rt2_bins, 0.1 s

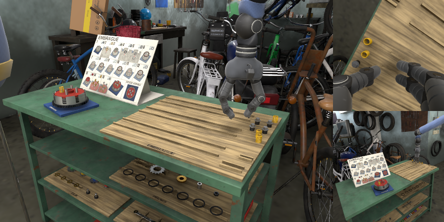R 647 -539 89, 1 0 -100, -16 99 0, 31, tips 0 -27 177, 15 25 178, -15 26 178. Base. Camera -171 -511 403, 90 24 -37, 25 -97 0

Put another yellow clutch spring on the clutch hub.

0 126 115 125 128 128 127 204 128 128 128 128 128 128 128 128 128 128 128 128
